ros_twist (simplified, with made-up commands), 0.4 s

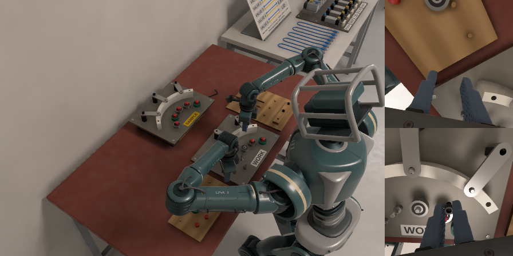R 412 -60 88, -1 0 -100, 47 -88 0, 12. L 310 178 69, 0 -1 -100, 84 -54 1, 34. Base. Camera -215 813 1239, 51 -45 -74, -69 -72 -3

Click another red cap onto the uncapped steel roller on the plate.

right_twist: {linear: {x: 0.045, y: 0.243, z: 0.016}, angular: {x: 0.01, y: -0.01, z: 0.56}}
right_gripper: {position: 0.000}
left_twist: {linear: {x: -0.069, y: 0.222, z: -0.012}, angular: {x: 0.00, y: 0.00, z: 0.12}}
left_gripper: {position: 0.031}
cmd_vel: {linear: {x: 0.000, y: 0.000}, angular: {z: 0.000}}
